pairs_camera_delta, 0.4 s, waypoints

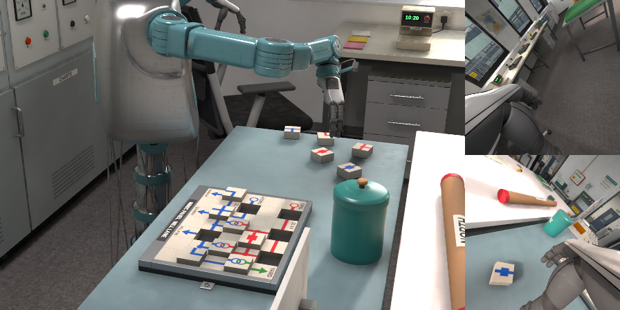R 281 -79 1859, -1 92 38, 1 38 -92, 82, tips 15 -2 124, 21 96 125, 4 96 125. L -11 -461 2499, -1 92 39, -88 17 -44, 96, tips 15 12 123, 21 -106 124, 4 -106 125. Base. Camera 789, 1 -92 -39

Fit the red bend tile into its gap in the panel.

R: position x=+10 y=-80 z=+131 rotation rx=+0.2 ry=+1.6 rz=+0.8 grip=+1 thumb thumb_x=+0 thumb_y=+0 thumb_z=+0 index index_x=+0 index_y=+0 index_z=+0 middle middle_x=+0 middle_y=+0 middle_z=+0 | L: position x=+0 y=+0 z=+0 rotation rx=+0.0 ry=+0.0 rz=+0.0 | base forward=+0 left=+0 turn_left=+0.0
